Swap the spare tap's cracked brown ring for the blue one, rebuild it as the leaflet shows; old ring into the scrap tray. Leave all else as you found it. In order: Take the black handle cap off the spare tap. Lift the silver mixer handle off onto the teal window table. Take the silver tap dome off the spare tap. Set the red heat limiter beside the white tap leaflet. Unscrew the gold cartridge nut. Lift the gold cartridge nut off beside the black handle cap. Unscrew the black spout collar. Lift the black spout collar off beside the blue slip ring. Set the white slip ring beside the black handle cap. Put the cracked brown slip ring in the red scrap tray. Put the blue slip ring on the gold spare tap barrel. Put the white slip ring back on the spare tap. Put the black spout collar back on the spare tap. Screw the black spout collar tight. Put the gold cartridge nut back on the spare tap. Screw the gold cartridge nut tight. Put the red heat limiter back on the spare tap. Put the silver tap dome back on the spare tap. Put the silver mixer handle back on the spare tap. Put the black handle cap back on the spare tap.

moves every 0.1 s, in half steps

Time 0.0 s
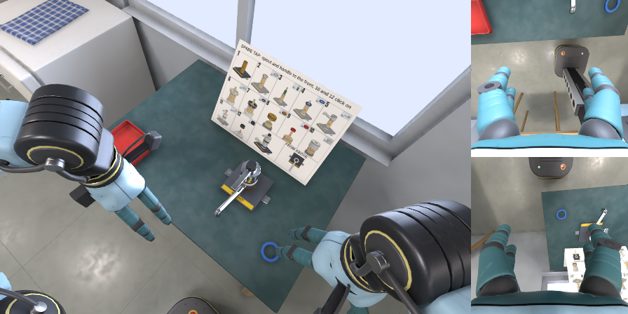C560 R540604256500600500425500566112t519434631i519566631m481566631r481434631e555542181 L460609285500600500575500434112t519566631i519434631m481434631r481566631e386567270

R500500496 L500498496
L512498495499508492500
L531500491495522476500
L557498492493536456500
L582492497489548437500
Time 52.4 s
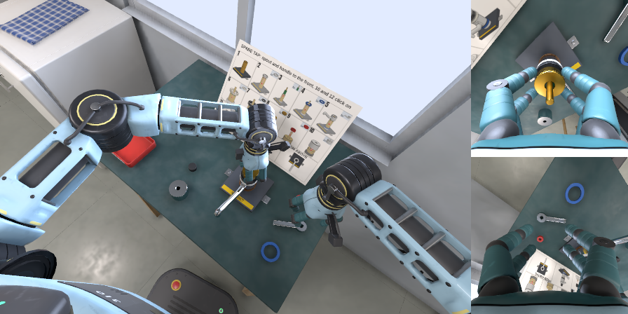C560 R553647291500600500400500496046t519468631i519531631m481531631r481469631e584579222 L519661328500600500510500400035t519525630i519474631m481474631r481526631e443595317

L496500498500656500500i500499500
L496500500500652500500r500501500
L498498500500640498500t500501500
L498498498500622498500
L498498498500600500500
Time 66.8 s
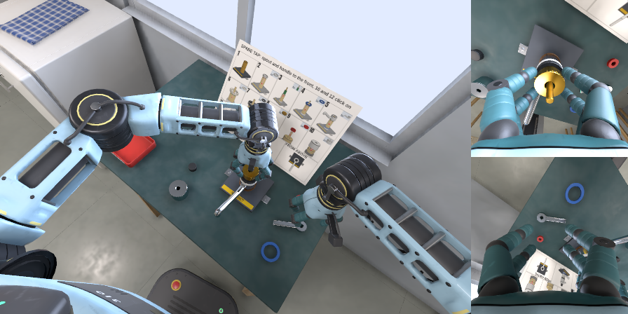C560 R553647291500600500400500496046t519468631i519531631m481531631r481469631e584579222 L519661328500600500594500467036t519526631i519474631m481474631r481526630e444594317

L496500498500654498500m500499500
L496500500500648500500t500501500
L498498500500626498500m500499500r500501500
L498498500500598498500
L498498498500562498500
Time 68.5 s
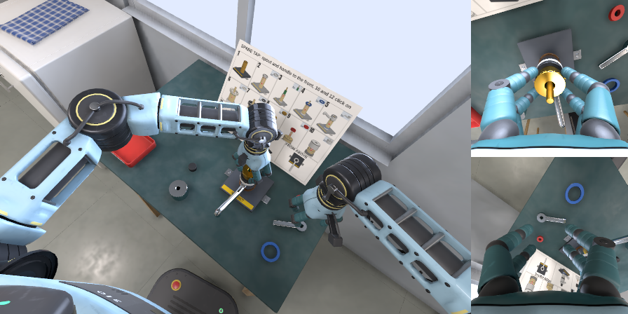C560 R553647291500600500400500496046t519468631i519531631m481531631r481469631e584580222 L519661328500600500570500428032t519524631i519476631m481477631r481524631e444594317

L498498498500348502500t500487496i500520493m500518493r500481494
L498498498500346500500i500518494
L496498498500344500500m500518494r500484495
L496498498500344500500t499490497
L498498500500344500500
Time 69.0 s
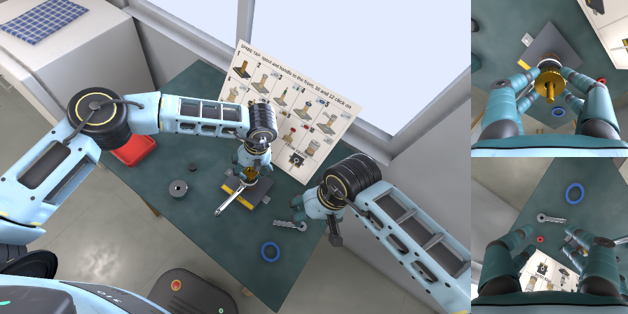C560 R553647291500600500400500496046t519468631i519531631m481531631r481469631e584580222 L519661328500600500597500523027t519522630i519479631m481478631r481522630e444593317

L498498500500344502500
L498498500500344502500
L498498500500344502500
L496498500500344500500
L496496498500344500500
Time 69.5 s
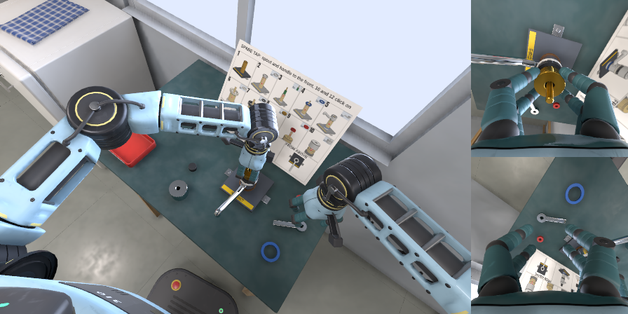C560 R553647291500600500400500496046t519468631i519531631m481531631r481469631e584580222 L519661328500600500530500596027t519522630i519479631m481478631r481522630e445592317

L496496500500344500500
L496496500500344502500
L496494498500346500500
L496494498500358500500
L496494500500376500500
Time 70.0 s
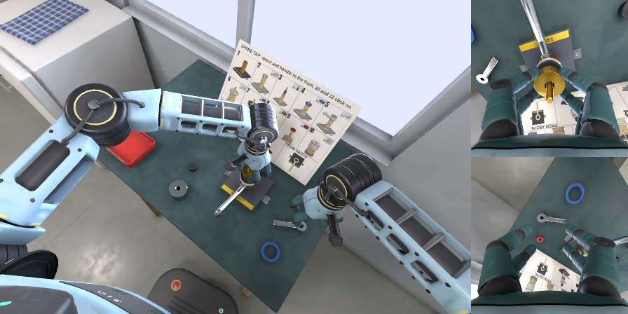C560 R553647291500600500400500496046t519468631i519531631m481531631r481469631e584580222 L519661328500600500434500575027t519522630i519479631m481478631r481522630e445590316

L496494500500398500500
L496494498500420500500
L496496498500446500500
hold
hold
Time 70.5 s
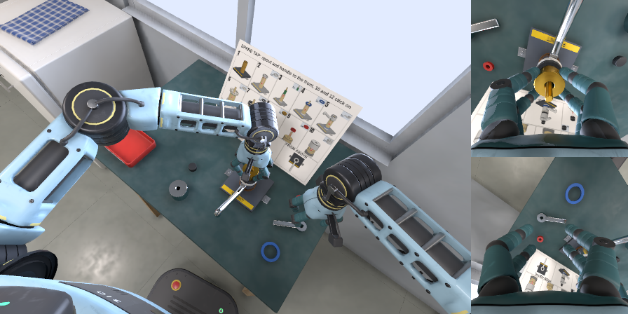C560 R553647291500600500400500496046t519468631i519531631m481531631r481469631e584580222 L519660328500600500405500531027t519522630i519479631m481478631r481522630e445588316

Lt500494498i500512496m500512496r500490497
hold
hold
L498478498t499493499
L496458498
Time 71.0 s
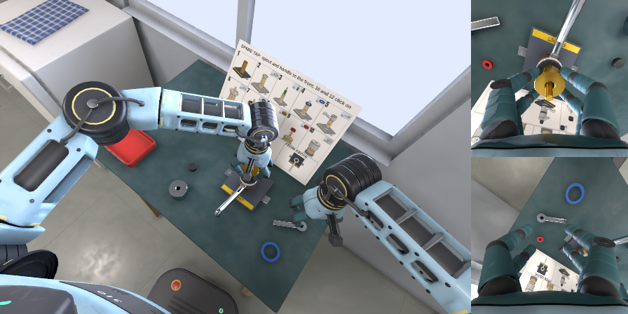C560 R553647291500600500400500496046t519468631i519531631m481531631r481469631e584580222 L519659328500600500405500530028t519522630i519479631m481478631r481522631e445588316

L496438498
L496430498
L498426498m500513496r500488496
R496496500500502500500 L496424500t500491497i500514495m500514495r500486495
R489482507500504500500 L481426514t500490497i500516495m500516495r500484495
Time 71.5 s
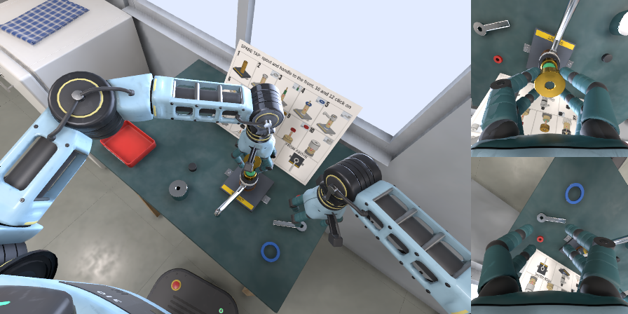C560 R553647291500600500400500496046t519468631i519531631m481531631r481469631e584580222 L519646328500600500405500530028t519522631i519479631m481478631r481522630e444582315

R478466518500510500500 L461430530t500489496i500517494m500517494
R456466541500520500500 L431448554
R435476565500530500500e463472582 L407470574t499490497e426482526
R416490583500536500500e451474602 L393490588
R409496592500540500500 L387506595498498500500
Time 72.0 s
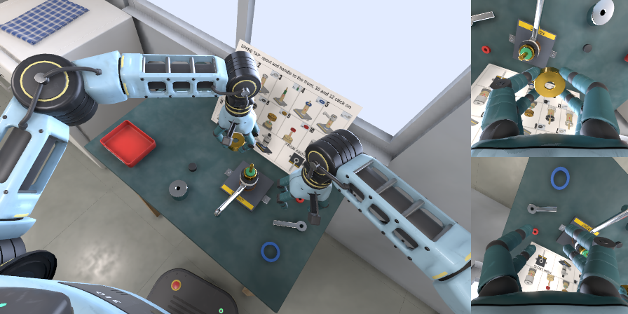C560 R544642301500600499401500512046t519468631i519531631m481531631r481469631e579576232 L505638340500600500405500530027t519522630i519479631m481478631r481522630e433578319

R405498593502542500500 L387522593
R405500593502542500500 L393540588
R405500593502542500500 L402566577
R409504590502542502500 L416590565
R418526581502538502500 L435612549
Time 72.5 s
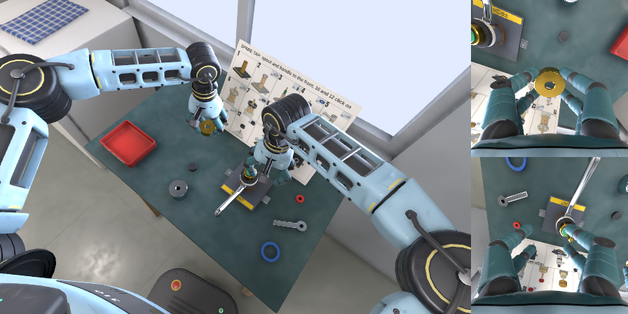C560 R526643320500600499408501539046t519468631i519531631m481531631r481469631e564575252 L486649356500600499404501529027t519522630i519479631m481478631r481522630e418582323

R433554566502532502500 L455628535
R456576543 L474634519
R478584520504512500500 L487634507
R492576505 L494616501
R500562498 L500592496
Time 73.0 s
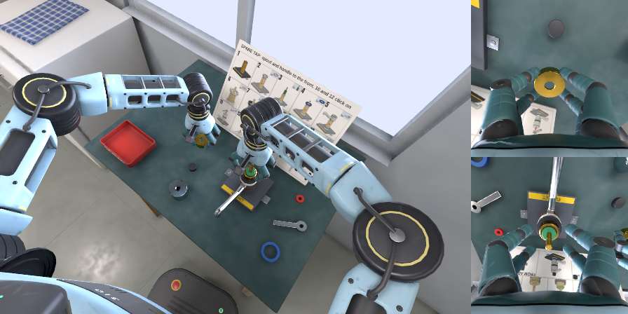C560 R519656327500600500413500550046t519468631i519531631m481531631r481469631e555581262 L481674360500600499404500529027t519522630i519479631m481478631r481522630e417594325

R502542496502500500500 L502558496
L502530496
R500510498
hold
hold
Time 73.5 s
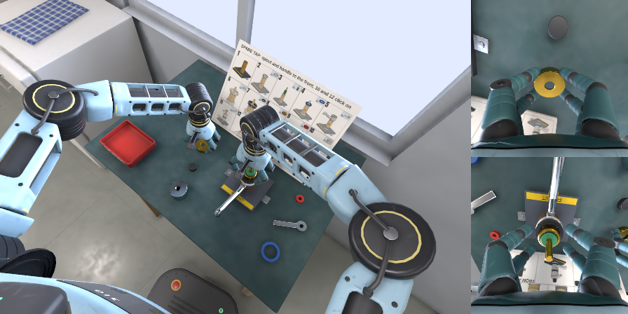C560 R519661327500600500413500550046t519468631i519531631m481531631r481469631e555584263 L481680360500600499404500529027t519522630i519479631m481478631r481522630e419598324

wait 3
R502498496 L502496498
R504500496
L504496496
R502500496 L502498496
hold
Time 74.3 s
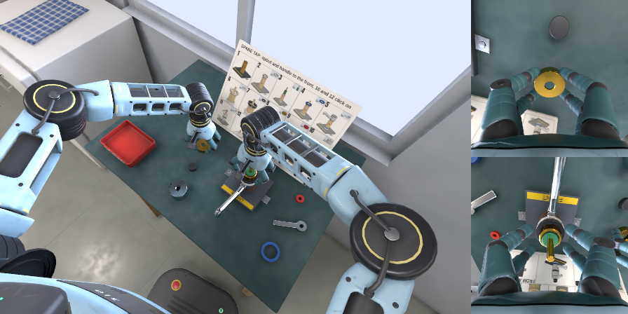C560 R519661327500600500413500550046t519468631i519531631m481531631r481469631e555584262 L482679360500600499404500529027t519522630i519479631m481478631r481522630e419598324

hold
R500514498 L500514498
R500528500 L498528498
R500536502 L498536498
R502534502 L498534496
hold
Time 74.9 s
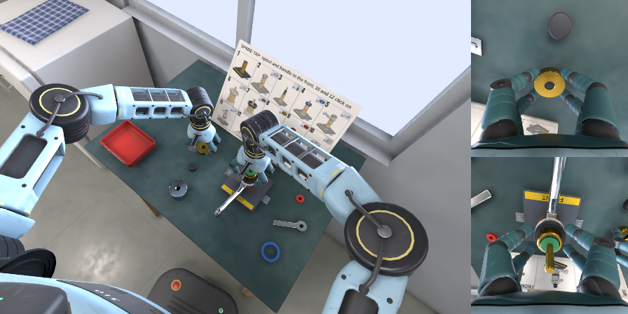C560 R519665327500600500413500550046t519468631i519531631m481531631r481469631e555586263 L481684360500600499404500529027t519522630i519479631m481478631r481522630e420600324

R500512496 L500510496502498500500
hold
R500500496
hold
hold
R500498498500498500500t500505499i500495500m500495500r500505500 Lt500495499i500509498m500509498r500492498
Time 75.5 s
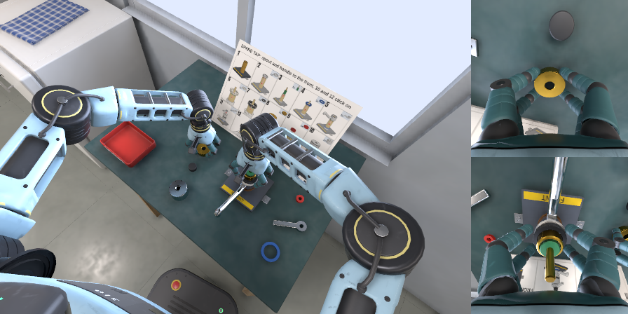C560 R519667327500600500413500550046t519469631i519531631m481530631r481469631e555587263 L481686360500600500404500528027t519522630i519479631m481478631r481522630e420601324

Lt500499500i500499500m500499500r500499500
Rt500505500i500495500m500495500 Lt500502500i500498500m500498500r500502500
R500498496500496500500t500504500i500495500m500501500r500505500 L500494498t500504500i500496500m500496500r500504500
R502500496500486500500t500501500i500499500m500498500r500501500 L500470498500502500500t500509500i500491500m500491500r500509500
R502500496500472500500t500507498i500487497m500486497r500512497 L500440496500504500500t500509500i500490500m500491500r500509500
